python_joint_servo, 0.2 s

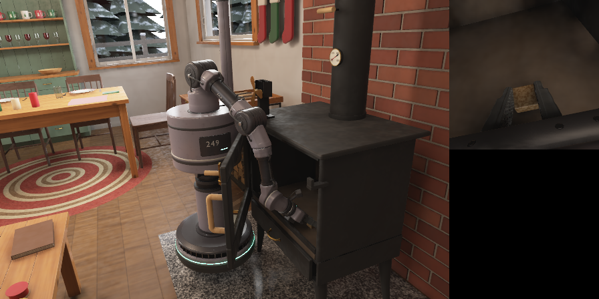R joints -19 112 56 85 55 0, 413 331 447, 1 77 -64, 100 -1 0, 34. Torso joints 80. Camera 1407 -395 1249, -89 31 -35, 35 93 -7
arm.servo_j([-0.332, 1.963, 0.975, 1.487, 0.958, 0.003])
arm.gripper.move(0.034)
torso.move(0.080)

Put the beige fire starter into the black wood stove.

arm.servo_j([-0.332, 1.965, 0.975, 1.489, 0.958, 0.002])
arm.gripper.move(0.027)
